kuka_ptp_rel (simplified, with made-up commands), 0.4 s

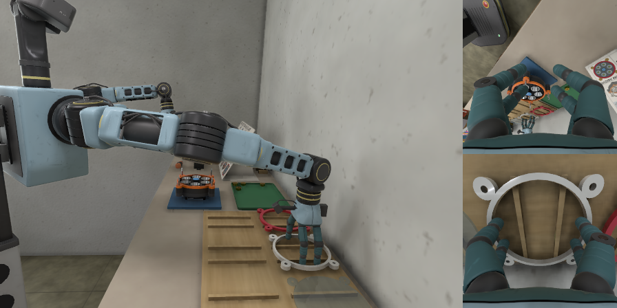R joints 97 80 -117 59 -78 73 116, 402 -644 35, 0 0 -100, 76 65 0, 101, tips 19 -59 132, 19 58 132, -19 57 132, -19 -59 132. L joints 98 19 -88 62 -74 89 38, 571 55 212, -2 -25 -97, 100 -10 0, 36, tips 18 26 130, 19 -26 131, -19 -26 131, -19 26 131. Torso joints 704. Base. Camera -219 -827 422, 80 55 -23, 58 -81 5

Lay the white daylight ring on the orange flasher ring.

R: PTP_REL {A1 4.30, A2 2.56, A3 2.03, A4 4.35, A5 -4.64, A6 4.65, A7 1.78}
R: GRIP(111.7)
R: SET_thumb({thumb_x -0.2, thumb_y -2.8, thumb_z -1.2})
R: SET_index({index_x 0.0, index_y 3.1, index_z -1.2})
R: SET_middle({middle_x 0.0, middle_y 4.1, middle_z -1.0})
R: SET_ring({ring_x 0.0, ring_y -3.0, ring_z -1.3})
L: PTP_REL {A1 0.03, A2 0.48, A3 0.05, A4 0.66, A5 0.02, A6 -0.06, A7 0.18}
L: GRIP(36.4)
